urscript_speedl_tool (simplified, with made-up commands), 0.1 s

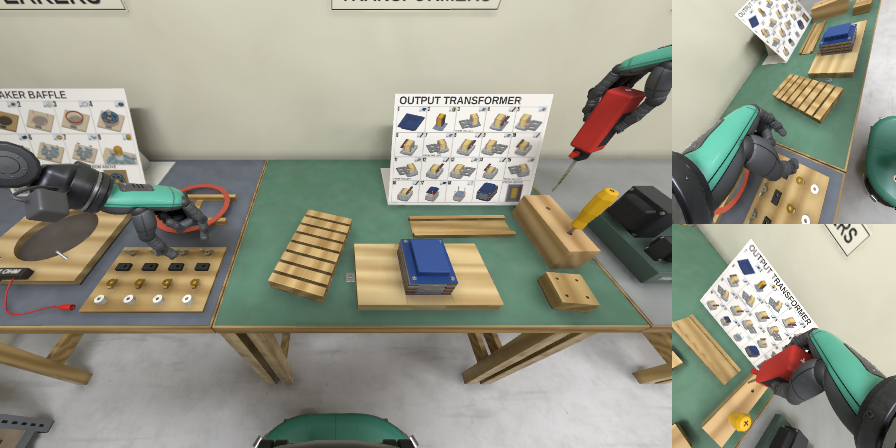R 501 207 457, 3 100 0, -33 1 94, 36, tips 14 22 124, 20 72 126, 3 74 125, -12 66 122, -28 67 109. L -265 349 280, 12 99 -12, -70 -1 -71, 26, tips 15 -18 125, 15 -75 126, 6 -43 74, -10 -40 66, -22 -39 60. Base. Head 0 42. Camera 515, 0 73 68, 100 0 0

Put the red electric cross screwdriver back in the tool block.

right: speedl(in_tool([-0.100, 0.002, 0.120, 0.00, 0.03, 0.73]), a=5)
right: rq_move(199)
right: set_thumb([0.000, 0.000, 0.000])
right: set_index([0.000, 0.000, 0.000])
right: set_middle([0.000, 0.000, 0.000])
right: set_ring([0.000, 0.000, 0.000])
right: set_little([0.000, 0.000, 0.000])
left: speedl(in_tool([0.000, 0.000, 0.000, 0.00, 0.00, 0.00]), a=5)
left: rq_move(186)
left: set_thumb([0.000, 0.000, 0.000])
left: set_index([0.000, 0.000, 0.000])
left: set_middle([0.000, 0.000, 0.000])
left: set_ring([0.000, 0.000, 0.000])
left: set_little([0.000, 0.000, 0.000])
set_base([0.000, 0.000, 0.00])
set_head([0.00, 0.00])
